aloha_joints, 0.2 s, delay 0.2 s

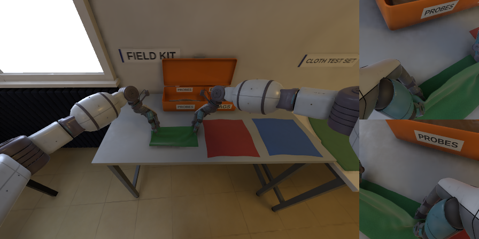R joints 105 39 -105 82 112 -59 39, 699 -90 861, -68 37 -63, 72 21 -66, 0, tips 21 52 152, 29 67 154, 6 64 154. L joints 78 41 -62 83 89 -81 39, 694 141 862, -69 -37 -62, -71 22 67, 0, tips 21 -53 152, 29 -70 155, 6 -66 153. Torso joints 483. Base. Head 0 45. Camera 195 0 1449, 71 0 -71, 0 -100 0
[1.362, 0.707, -1.090, 1.442, 1.555, -1.420, 0.673, 0.00, 0.021, -0.053, 0.152, 0.029, -0.070, 0.155, 0.006, -0.066, 0.153, 1.828, 0.675, -1.834, 1.439, 1.961, -1.023, 0.672, 0.00, 0.021, 0.052, 0.152, 0.029, 0.067, 0.154, 0.006, 0.064, 0.154, 0.483, 0.000, 0.000, 0.000, 0.001, 0.786]

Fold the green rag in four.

[1.360, 0.713, -1.089, 1.447, 1.556, -1.419, 0.673, 0.00, 0.022, -0.061, 0.149, 0.029, -0.063, 0.152, 0.006, -0.064, 0.153, 1.829, 0.672, -1.833, 1.436, 1.961, -1.024, 0.673, 0.00, 0.024, 0.071, 0.144, 0.030, 0.055, 0.149, 0.006, 0.056, 0.150, 0.483, 0.000, 0.000, 0.000, 0.001, 0.786]
